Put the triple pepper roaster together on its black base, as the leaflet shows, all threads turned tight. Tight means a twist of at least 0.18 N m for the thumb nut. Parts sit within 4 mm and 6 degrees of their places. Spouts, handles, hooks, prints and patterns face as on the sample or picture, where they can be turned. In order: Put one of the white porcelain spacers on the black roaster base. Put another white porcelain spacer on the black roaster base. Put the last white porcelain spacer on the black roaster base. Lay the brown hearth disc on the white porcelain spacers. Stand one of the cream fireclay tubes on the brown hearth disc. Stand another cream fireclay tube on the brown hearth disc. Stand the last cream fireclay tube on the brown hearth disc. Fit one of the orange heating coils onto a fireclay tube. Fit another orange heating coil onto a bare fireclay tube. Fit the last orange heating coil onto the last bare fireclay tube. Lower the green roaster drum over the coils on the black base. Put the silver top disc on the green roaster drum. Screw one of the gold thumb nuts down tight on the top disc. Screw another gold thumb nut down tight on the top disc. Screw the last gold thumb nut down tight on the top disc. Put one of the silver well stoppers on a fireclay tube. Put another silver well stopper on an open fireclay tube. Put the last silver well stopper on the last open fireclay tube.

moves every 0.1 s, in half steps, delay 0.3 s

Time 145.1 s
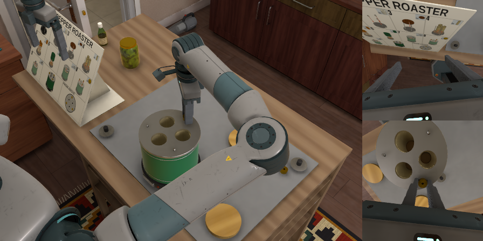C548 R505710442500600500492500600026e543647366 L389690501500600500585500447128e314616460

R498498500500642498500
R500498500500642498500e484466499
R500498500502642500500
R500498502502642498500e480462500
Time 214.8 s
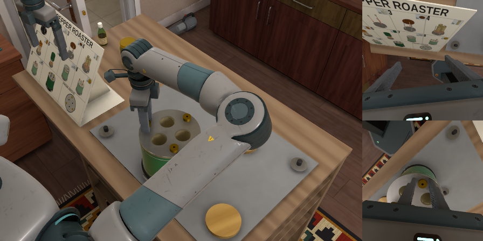C548 R474710435500600500500500600038e534639375 L389690501500600500585500447128e314617460

R502500498500400500500
R501500496500436500500
hold
R500498498500490500500
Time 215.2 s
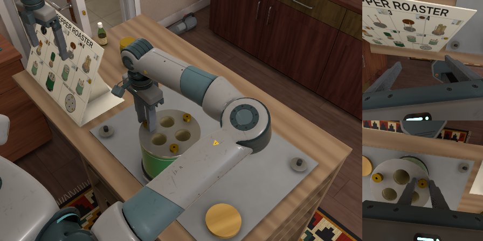C548 R474710436500600500427500569038e536645377 L389690501500600500585500447128e314616460

hold
hold
hold
R499498496500500500482
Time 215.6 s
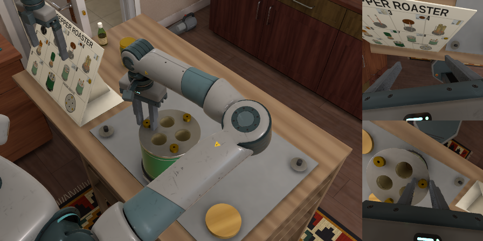C548 R474710435500600500411500546038e536646378 L389690501500600500585500447128e314616460

hold
hold
hold
R499498496500512500500
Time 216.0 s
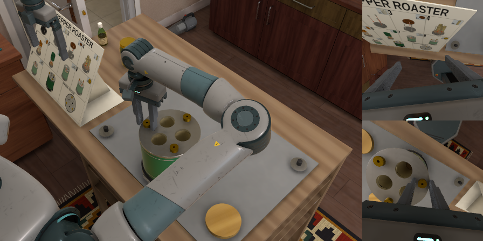C548 R474710435500600500411500546026e536646378 L389690501500600500585500447128e314616460

R499498496500538500500e497488496
R500498498500570500500
R500498498500604500500e492468489
R500498498500628500500
R500498498502642500500
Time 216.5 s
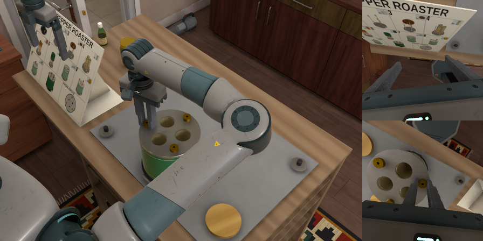C548 R474710435500600500415500552025e536646377 L389690501500600500585500447128e314616460

R500498498502646500500e483456487
R500498498502646500500
R500498498502646500500e477450488
R500498498502646500500
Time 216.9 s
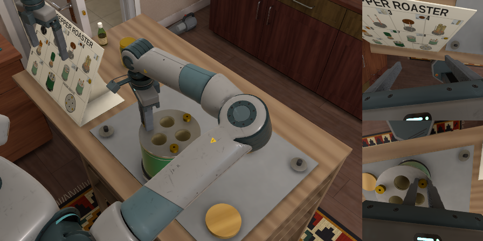C548 R474710435500600500468500595025e534640376 L389690501500600500585500447128e314616460

R500498498500646500500e473450489
R500498498500646498500
R500498498500646498500
R500498498500646498500e464448491
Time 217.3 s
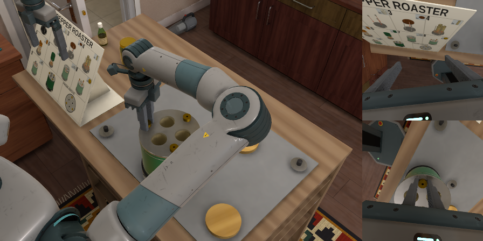C548 R474710435500600500552500586025e531631373 L389690501500600500585500447128e314616460

R500498498500646498500
R500498498500646498500
R500498498500646498500e449442491
R500498498500646498500
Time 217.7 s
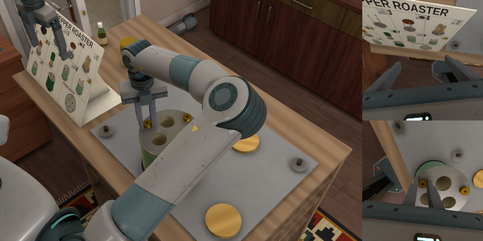C548 R474710435500600500597500526025e526622371 L389690501500600500585500447128e314616460

R500498498500646498500
R502498498500646498500
R502498498500646498500e424440496
R502496498500646498500
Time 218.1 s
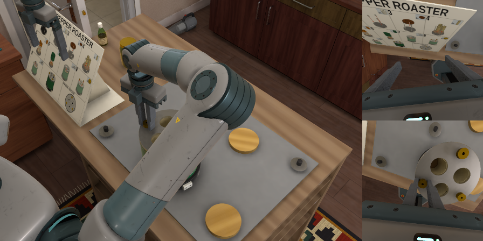C548 R474710435499600500575500434025e518613369 L389690501500600500585500447128e314616460

R502496498500638498500e429454501
R502496498500616498500e454474503
R502496498500584498500
R502496498500548498500
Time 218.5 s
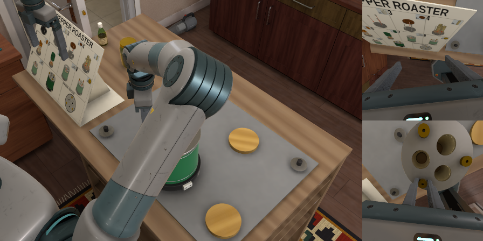C548 R474710435499600500509500400025e506602367 L389690501500600500585500447128e314616460

hold
hold
hold
hold
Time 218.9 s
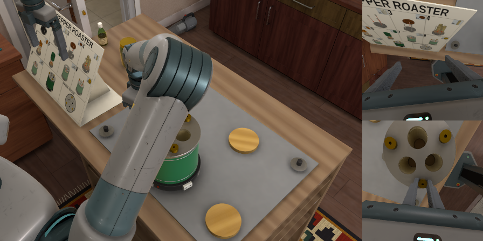C548 R474710435500600500445500417025e499598367 L389690501500600500585500447128e314616460

R502496498500500500514
hold
hold
hold
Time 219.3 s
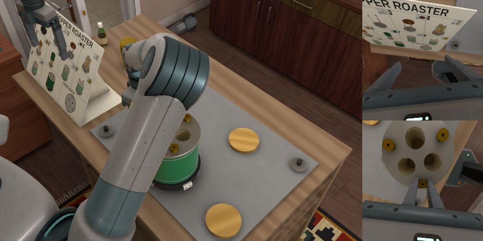C548 R474710435500600500443500418025e499598367 L389690501500600500585500447128e314616460

R499500496500488500500
R499500496500462500500e538528509
R499500496500428500500e571550511
R502500498500394500500
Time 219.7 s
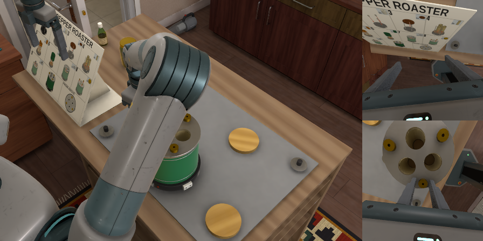C548 R474710436500600500442500418039e499598366 L389690501500600500585500447128e314616460

R504500497500372500500
R502498498500360500500
R499498496500356500500
R499498496500354500500
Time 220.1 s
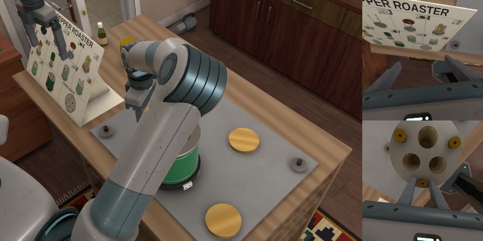C548 R474710435500600500475500403039e508604367 L389690501500600500585500447128e314616460

R500500498500354500500e552562514
R502500498500354500500
R502500498500354500500
R502498498500354500500e538556515
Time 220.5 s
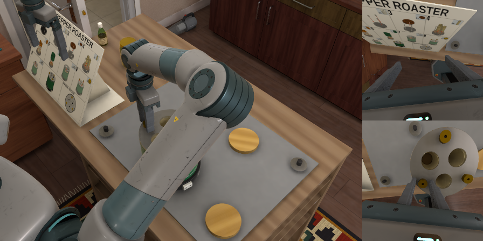C548 R474710435500600500556500417039e520615369 L389690501500600500585500447128e314616460

R499498496500354500500
R499498496498354500500
R499500496498354500500e526554517
R500500498498354502500
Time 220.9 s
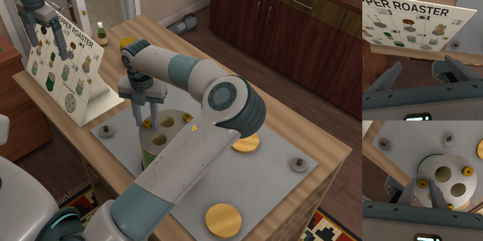C548 R474710436500600500600500490039e527625371 L389690501500600500585500447128e314616460

R500500498500352502500e521550514
R500498498500352502500
R501498496500354500500
R501498496500354500500e513544516
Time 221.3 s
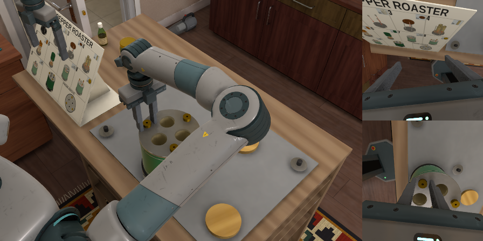C548 R474710435500600500579500562039e532633374 L389690501500600500585500447128e314616460

R502500498500356500500
R500500498500362500500e506528511
R500500498500366500500
R499498496500364500500e504528511
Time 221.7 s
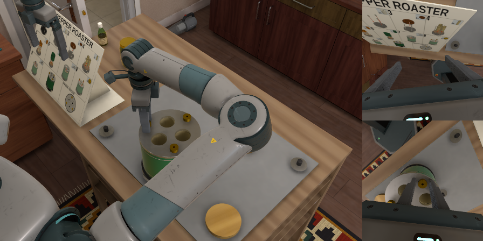C548 R474710435500600500492500600039e535642376 L389690501500600500585500447128e314616460

R499498496500360500500
R501498496500356500500e505536513
R502500498500360500500
R502500498500378500500
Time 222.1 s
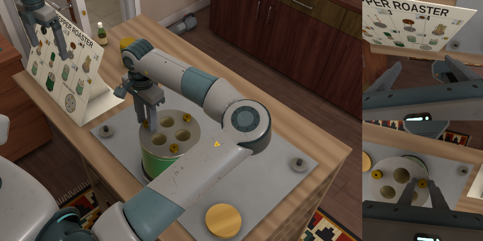C548 R474710436500600500428500570039e537647378 L389690501500600500585500447128e314616460

R500498498500404500500e502522510
R499498496500440500500
hold
hold
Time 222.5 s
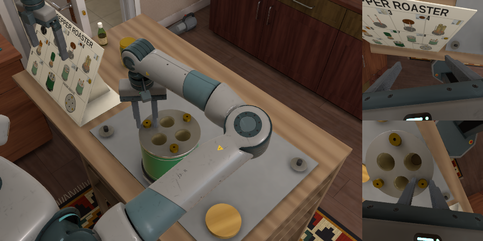C548 R474710436500600500401500485039e538653380 L389690501500600500585500447128e314617460

hold
hold
R502498498500500500482
hold
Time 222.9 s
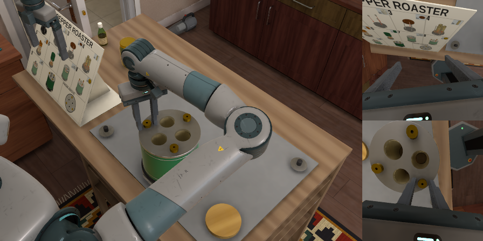C548 R474710435500600500409500460039e538654380 L389690501500600500585500447128e314616460

hold
hold
R500498498500506500500
R500498498500530500500
R500498498500560500500
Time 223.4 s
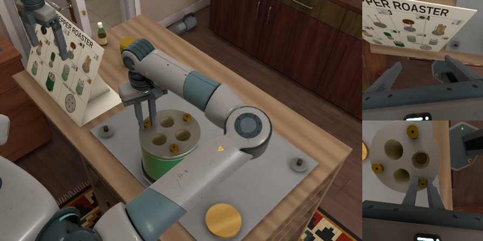C548 R474710435500600500409500459026e538654380 L389690501500600500585500447128e314616460

R500498498500596500500
R502498498500624500500e494468491
R502498498500638498500
R502498498500644498500
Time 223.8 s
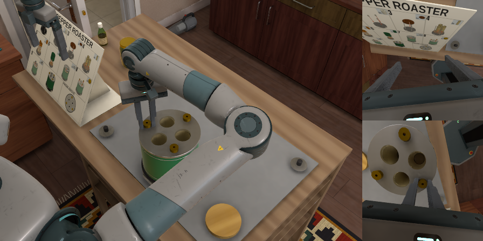C548 R474710435500600500402500480026e538653380 L389690501500600500585500447128e314616460

R502498498500646498500e490462490
R502498498500646498500
R502498498500646498500e486456489
R502498498500646498500
